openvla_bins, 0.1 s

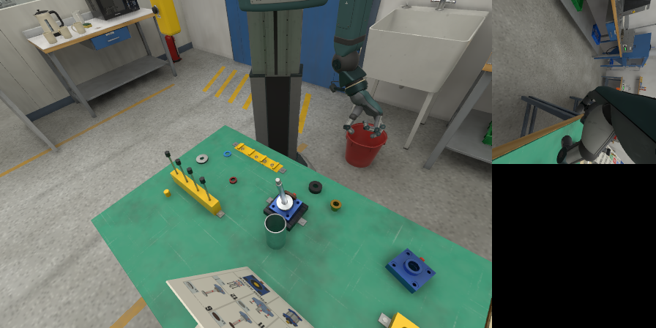R 368 -88 741, -20 97 14, 98 20 -1, 34, tips 16 13 109, 15 81 110, 6 44 74. Base. Camera 645, -11 -68 -72

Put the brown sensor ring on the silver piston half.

128 128 128 128 128 128 90 128 128 128 128 128 128 128 128 128 128 128 116
